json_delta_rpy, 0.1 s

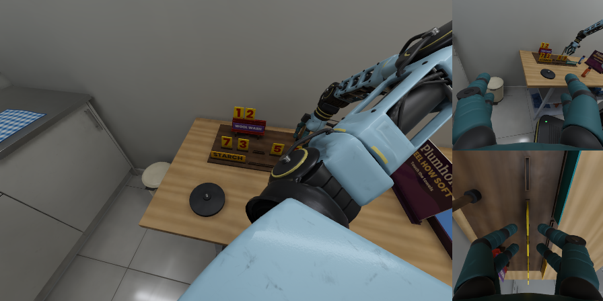R 139 -661 945, 21 9 -97, -42 91 -1, 30, tips 19 -23 131, 19 23 131, -19 23 131, -19 -23 131. L 453 261 1114, 19 -95 -26, -95 -24 18, 112, tips 19 66 131, 19 -66 131, -19 -66 131, -19 66 131. Base. Head -54 47. Camera 97 -65 1427, 40 -55 -73, -81 -59 0

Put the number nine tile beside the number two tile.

{"right": {"position": {"x": 0.2, "y": -0.3, "z": -0.2}, "grip": 0.28}, "left": {"position": {"x": 0.2, "y": -0.5, "z": 0.0}}}
